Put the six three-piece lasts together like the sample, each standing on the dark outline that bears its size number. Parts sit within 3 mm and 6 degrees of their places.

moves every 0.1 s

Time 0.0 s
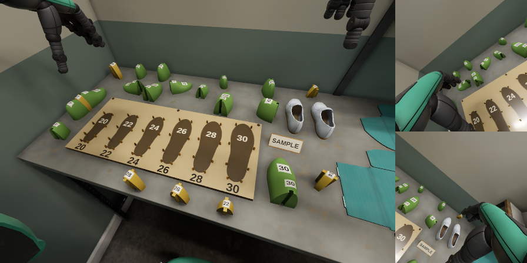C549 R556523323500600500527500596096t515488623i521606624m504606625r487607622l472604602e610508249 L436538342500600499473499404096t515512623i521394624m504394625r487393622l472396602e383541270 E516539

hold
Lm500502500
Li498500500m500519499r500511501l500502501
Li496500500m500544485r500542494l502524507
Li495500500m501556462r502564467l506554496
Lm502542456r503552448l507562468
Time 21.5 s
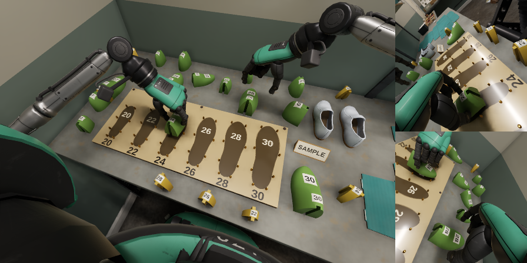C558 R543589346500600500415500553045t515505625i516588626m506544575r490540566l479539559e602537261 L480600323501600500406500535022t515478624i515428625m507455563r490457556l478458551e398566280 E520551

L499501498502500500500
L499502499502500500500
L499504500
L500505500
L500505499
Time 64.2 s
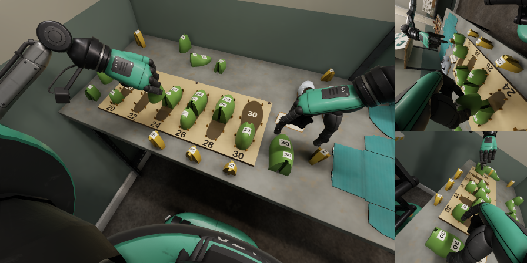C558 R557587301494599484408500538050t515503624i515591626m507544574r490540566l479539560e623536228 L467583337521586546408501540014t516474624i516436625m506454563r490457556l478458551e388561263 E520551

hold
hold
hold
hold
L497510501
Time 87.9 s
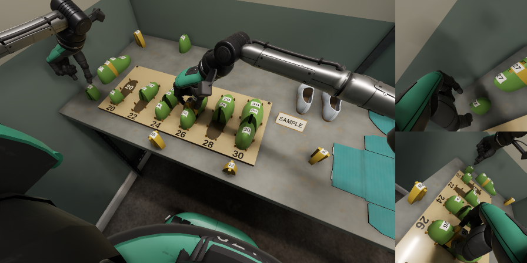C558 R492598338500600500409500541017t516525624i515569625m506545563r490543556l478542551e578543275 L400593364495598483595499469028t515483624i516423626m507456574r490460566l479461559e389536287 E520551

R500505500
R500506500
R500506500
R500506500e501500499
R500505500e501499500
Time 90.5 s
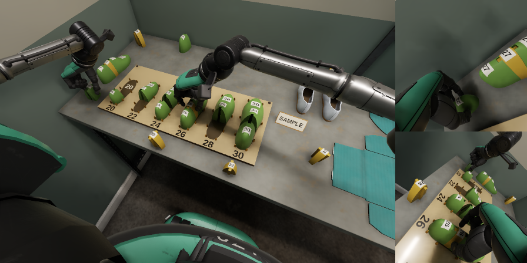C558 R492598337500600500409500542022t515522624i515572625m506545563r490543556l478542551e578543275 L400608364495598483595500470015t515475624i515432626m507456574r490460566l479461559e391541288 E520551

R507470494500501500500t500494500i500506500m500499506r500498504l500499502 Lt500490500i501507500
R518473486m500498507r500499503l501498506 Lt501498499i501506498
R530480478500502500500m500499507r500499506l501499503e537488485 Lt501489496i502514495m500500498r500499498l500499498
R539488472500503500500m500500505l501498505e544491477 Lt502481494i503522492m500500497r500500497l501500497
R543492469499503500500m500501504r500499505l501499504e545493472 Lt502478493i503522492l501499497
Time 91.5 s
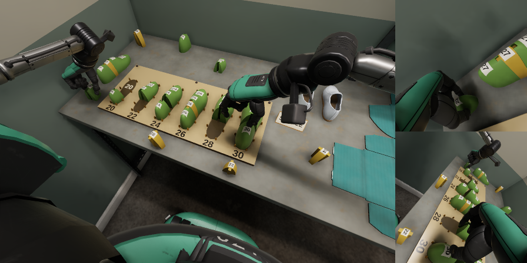C558 R526585313499600501413499550029t515516624i515578625m506544574r490540566l478539559e611536251 L400608364495598483595500470013t515474624i516435625m507456567r490460560l479460554e391541289 E520551

R533498475499502499500e523493465 L500484500m500500497r500499497l500499498
R527498480 L500476500500502500500
R521498484 L500473499500505500500t503478493m500500497r500499498l500499498
R512499490499500500500 L501476499500511500500
L502481499500516500500
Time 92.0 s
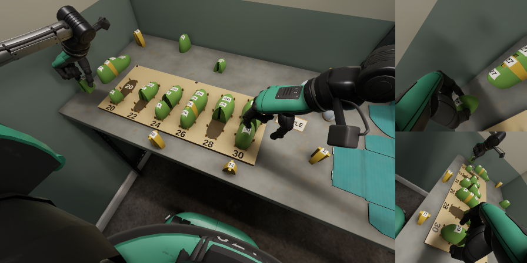C558 R536585305500600501414500551029t515516624i515578625m506544574r490540566l479539560e620534238 L400597364493598484592500460013t515474624i516435625m507456564r490459557l478459551e389537287 E520551

L503484499500519500500m500499499r500499499
L504485499500520500500
R500500500 L506485498500521500500
L507486497500521500500r499499499
L508488496500520500500
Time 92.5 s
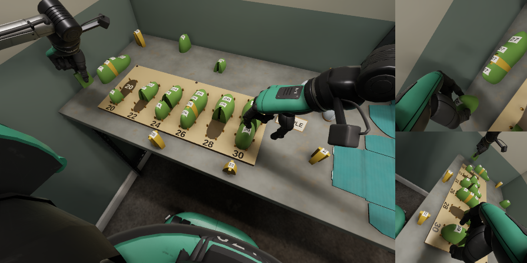C558 R536585305500600500414500551029t515516624i515578625m506544574r490540566l479539560e620534238 L402590363488598486575500434013t515474624i516435625m507455563r490458556l478459551e384528280 E520551

L509490496500520500500
L510492495500521500500
L511492495500521500500
L511493495500521500500
L511494495500520499500
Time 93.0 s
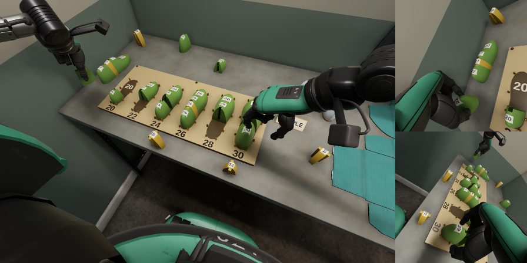C558 R536585305500600500414500551029t515516624i515578625m506544574r490540566l479539560e620534238 L408586361483598492543500410013t515474624i516435625m507455563r490458556l478458551e381519273 E520551

L511496495500520499500
L512497495500520500500
L512497495500521500500
L512498495500521500500
L511498495500521500500e498491488
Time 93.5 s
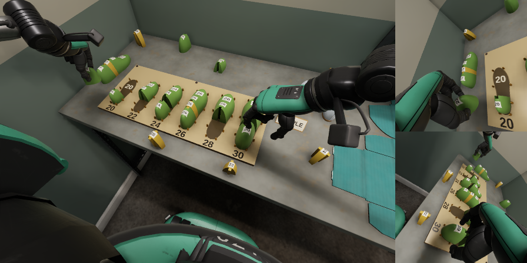C558 R536585305500600500414500551029t515516624i515578625m506544574r490540566l479539560e620534238 L414585359482598498509500400013t515474624i516435625m507455563r490458556l478458551e380512267 E520551

L511499495500520499500
L511498496500520499500
L512500495500521500500
L511500495500521500500
L511500495500521500500
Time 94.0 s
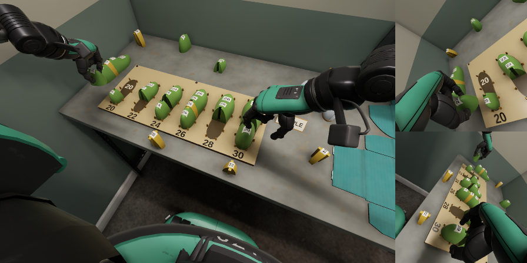C558 R536585305500600500414500551029t515516624i515578625m506544574r490540566l479539560e620534238 L419585357482598505473500404013t515474624i516435625m507455563r490458556l478458551e379508263 E520551

L511499495500520500500
L511500495500520500500
L511500495500521499500
L511500495500521499500
L511499495500521500500
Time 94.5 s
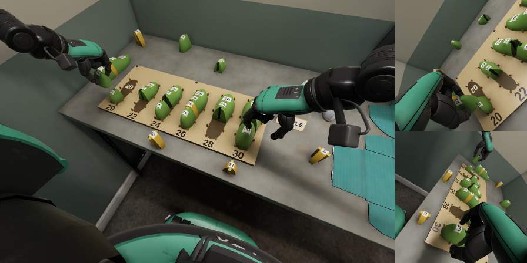C558 R536585305500600500414500551029t515516624i515578625m506544574r490540566l479539560e620534238 L425585354486598511441500419013t515474624i516435625m507455563r490458556l478458551e380506261 E520551

L511499495500521500500
L511500496500521500500
L511500496500521500500
L512500495500521500500
L512500495500521500500
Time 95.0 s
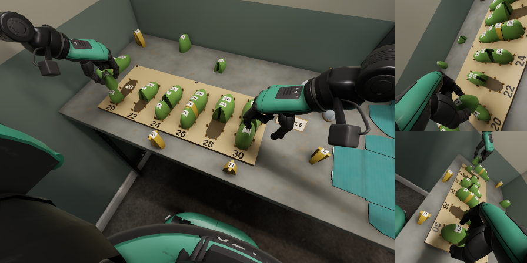C558 R536585305500600500414500551029t515516624i515578625m506544574r490540566l479539560e620534238 L431584352491598515417501445013t515474624i516435625m507455563r490458556l478458551e379510262 E520551

L512500495500521500500
L512501495500521500500
L511501495500521501500
L512502495499521501500
L512502495499521500500
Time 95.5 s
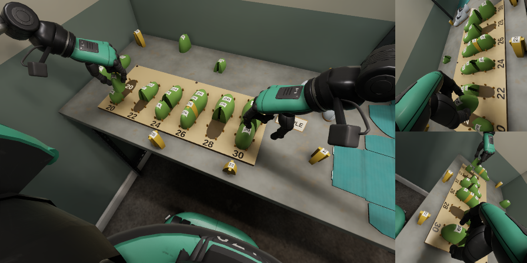C558 R536585305500600500414500551029t515516624i515578625m506544574r490540566l479539560e620534238 L437585350496598517402500478013t515474624i516435625m507455563r490458556l478458551e379515266 E520551

L512503495500521500500
L512504495500520500500
L512505496500520500500
L512507496499521500500
L510509496500521500500
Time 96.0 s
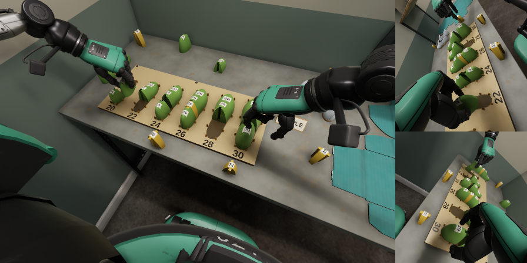C558 R536585305500600500414500551029t515516624i515578625m506544574r490540566l479539560e620534238 L443588348503598517401500514013t515474624i516435625m507455563r490458556l478458551e381522273 E520551

L509511497500520500500
L507513497500518500500
L504515498500515501500
L501518499500512501500
L500519500
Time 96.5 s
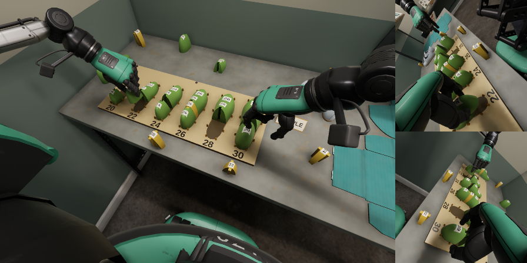C558 R536585305500600500414500551029t515516624i515578625m506544574r490540566l479539560e620534238 L446596347507598517408500540013t515474624i516435625m507455563r490458556l478458551e384528280 E520551

L500519500
L500512500500500500500
Lt504477493r500499500
hold
hold
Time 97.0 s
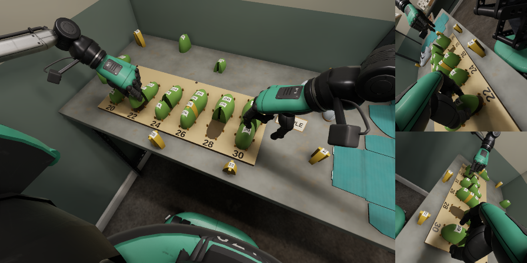C558 R536585305500600500414500551029t515516624i515578625m506544574r490540566l479539560e620534238 L446600347507598516409500540013t517473624i516435625m507455563r490457556l478458551e385530281 E520551

hold
hold
L500501499
L501503498t501478493
L501504498
L501505499
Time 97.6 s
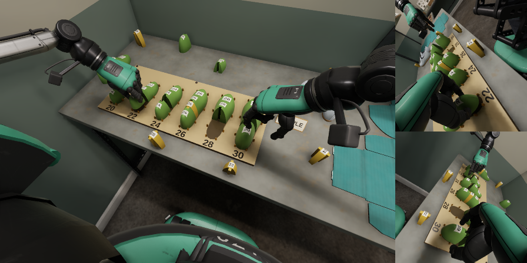C558 R536585305500600500414500551029t515516624i515578625m506544574r490540566l479539560e620534238 L446601346507598516408500540013t517473624i516435625m507455563r490457556l478458551e385530281 E520551

L500505500
L500505500
L500505500
L500506499
L500506499
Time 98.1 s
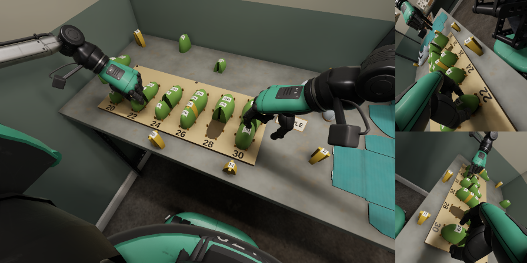C558 R536585305500600500414500551029t515516624i515578625m506544574r490540566l479539560e620534238 L446604346507598516408500540013t517473624i516435625m507455563r490457556l478458551e385531282 E520551

L500505500
L500503500
hold
L500500500
hold
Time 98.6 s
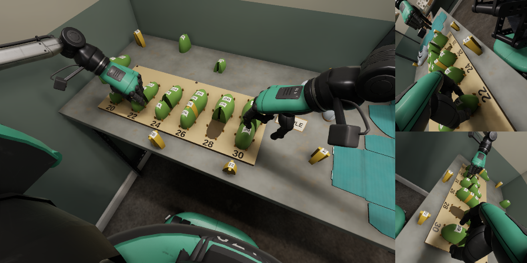C558 R536585305500600500414500551029t515516624i515578625m506544574r490540566l479539560e620534238 L446605346507598516408500540013t517473624i516435625m507455563r490457556l478458551e385531282 E520551

hold
Lt500478493
hold
L500500500
R501500498501498499500 Lt500488497i501511497
R502500495503495498500 Lt501500500i500501500
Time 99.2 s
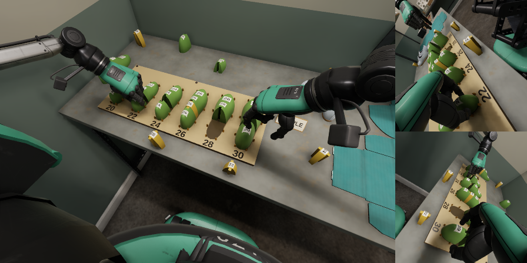C558 R536585304501600501414500550029t515516624i515578625m506544574r490540566l479539560e620534237 L446605346507598516408500540013t516474624i516435625m507455563r490457556l478458551e385531282 E520551

R504500491505491498500 L500499500t501501500i500499500
R505500489507489497500 Lt501502500i501499500
R506500487508486497500 L500494500t501502500i501498500
R506500486510484497500 L500486500t500502500i500498500
R507501486510483497500 L500477501t499506500i499492500m500501504r500502503l500500502
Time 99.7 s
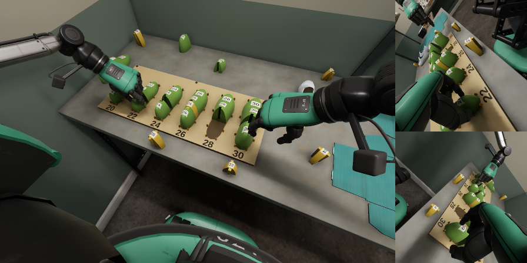C558 R539585299504599514405500531029t515516624i515578625m506544574r490540566l479539560e622534231 L446602346507598516408500540018t517477624i516432626m507455563r490457556l478458551e385531281 E520551

R507501486511483497500 L500469502499499500500m500501506r500503504l500501503
R506501486510484498500 L500467511497496501500t499503500r500502507l501503504
R506501487509486499500 L500468527495493502500t499505500i500495500m499500506l501502505
R506501489507488500500 L501476541493491502500i500496500m499500506r500501503l500500503
R505501491506490500500 L501484550492490502500r500500502l500500503
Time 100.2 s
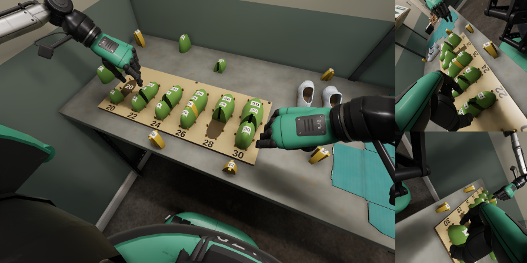C558 R542585294501595531400500506029t515516624i515578625m506544574r490540566l479539560e625534222 L446588356504599511406501533029t515484624i515423626m506456572r490460563l478461557e388533287 E520551

R504501494504493500500 L501490551492490502500r500500502
R502500497502497500500 L501493547493491502500r500500502
L501495538495493502500r500500502l501500501
L501496530496494502500
R500500499 L500497521
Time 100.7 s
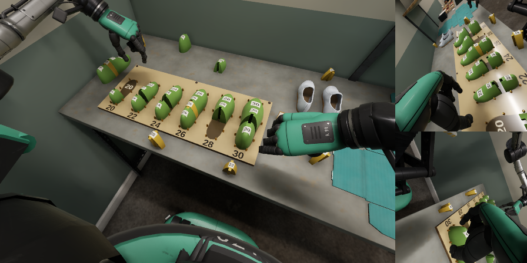C558 R543585292500594535400500500029t515516624i515578625m506544574r490540566l479539560e625534219 L446584376502600499402502519032t515485624i515421626m506456574r490460566l479461559e406539304 E520551

Ll500500501
L500500503
hold
hold
hold
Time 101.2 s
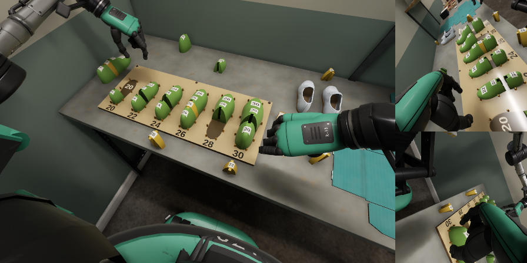C558 R543585292500594535400500500029t515516624i515578625m506544574r490540566l479539560e625534219 L446584379501600499402501518032t515485624i515421626m506456574r490460566l479461560e409539306 E520551

B499505494
B498514485
B496526473
B495535463
B494544454
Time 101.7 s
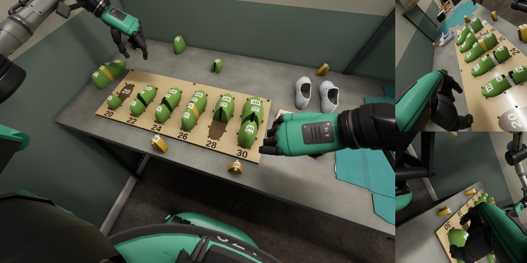C558 R543585292499594535400499500029t515516624i515578625m506544574r490540566l479539560e627534220 L446584379501600499402501518032t515485624i515421626m506456574r490460566l479461560e409539305 E520551

B494549448
B494553444
B494554442
B494554443
B494550447
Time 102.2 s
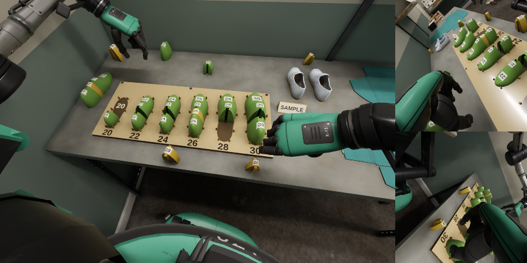C558 R543585292500594535400500500029t515516624i515578625m506544574r490540566l479539560e628534221 L446584379501600499402501518032t515485624i515421626m506456574r490460566l479461560e410539304 E520551

B495544453
B496536462
B497526472
B497515483
hold
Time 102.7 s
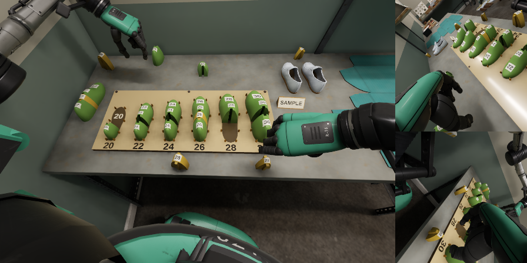C558 R543585292500594535400500500029t515516624i515578625m506544574r490540566l479539560e626534218 L446584379501600499402501518032t515485624i515421626m506456574r490460566l479461560e410539306 E520551

hold
hold
hold
hold
hold
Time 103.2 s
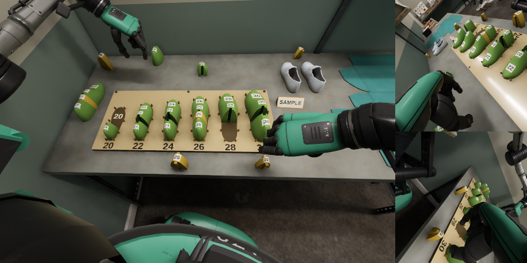C558 R543585292500594535400500500029t515516624i515578625m506544574r490540566l479539560e625534218 L446584379501600499402501518032t515485624i515421626m506456574r490460566l479461560e409539306 E520551

hold
hold
hold
hold
R498510501 L502501508503499499500
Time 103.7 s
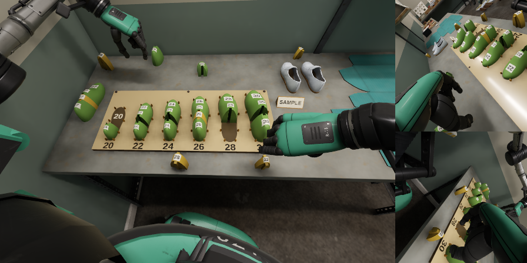C558 R543586292500594535400500500029t515516624i515578625m506544574r490540566l479539560e625534219 L446584379501600499402501518032t515485624i515421626m506456574r490460566l479461560e409539306 E520551

R497521501500499499500 L504502517507498499500
R497531501 L506503524511498499500
R498535501 L506503527513497498500
R499535501 L507504529515497498500
R499531500t500502500i500497500 L507504531517496498500
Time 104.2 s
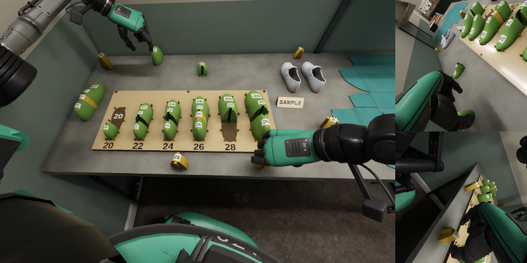C558 R542601293500594534400501499029t515516624i515577625m506544574r490540566l479539560e624540221 L449586392503598520401501514032t515485624i515421626m506456574r490460566l479461560e412540308 E520551

R499524500t500508500i500492500 L508505532518496498500
R500517500t500512500i500488500 L507506531518496498500
R500509500t500511500i500488500 L507507529516496499500
Rt500510500 L507508526514496499500
R500501499t501501500i501496499 L506510522512497499500
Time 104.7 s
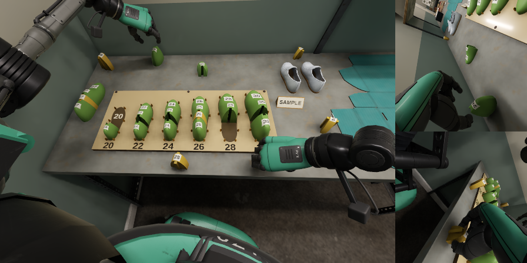C558 R542607293500594535400501499016t515525625i515568626m506544574r490540566l479539560e623542222 L453588407504590543400500507032t515485624i515421626m506456574r490460566l479461560e416543310 E520551

Rt501508498i502490497m500500498r500500498l500500498 L504511517510498500500
Rt502515495i503483494m500500497r500500497l501500497 L502508510506499500500
Rt502518495i502482495m500500497
Rt502519495i502481495m500500497r500500497l501501497
Rm500500497r500500497
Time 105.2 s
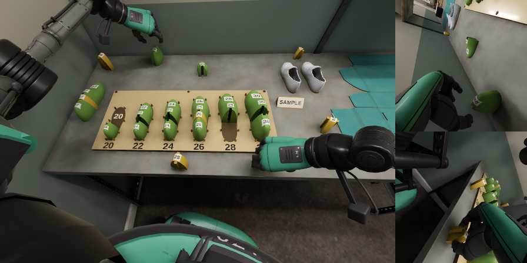C558 R542607292500594535400501499015t514525624i515567625m506544570r490540562l479540556e623542222 L454591412503586551400500506032t515485624i515421626m506456574r490460566l479461560e418545310 E520551

Ri503481494m500500497l501501498
R500497500m500500497r500500497l500500498
R501489500 L500500500
R500478500i503482494m500500497r500501497l500500498
R500469500e503486499
